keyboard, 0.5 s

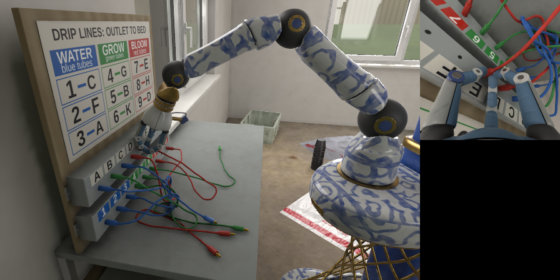R -197 357 752, -42 90 9, 4 12 -99, 7, tips 0 -14 146, 9 9 145, -2 8 142. Base. Camera 529, 0 40 92, 100 0 0

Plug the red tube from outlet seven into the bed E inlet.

> d7 s1 z4 middle 1 2 0
